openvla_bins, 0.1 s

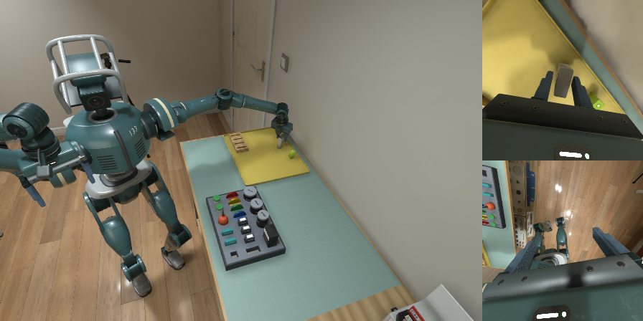R -450 75 701, -2 75 66, -73 44 -52, 110. L 231 -129 1539, 12 60 79, 81 41 -43, 37. Base. Camera 984, 2 -75 -66

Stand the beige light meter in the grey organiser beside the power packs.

128 128 128 128 128 128 255 128 128 128 128 128 128 40 128 128 128
